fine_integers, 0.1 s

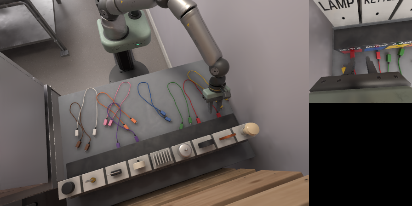R 713 360 73, 53 -1 -85, -3 -100 0, 32. Camera 873 6 804, -35 10 -93, 29 96 0
71327,36014,7344,30163,-456,8620,3242

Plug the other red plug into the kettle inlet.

70969,31346,7745,30004,-1240,8576,3242
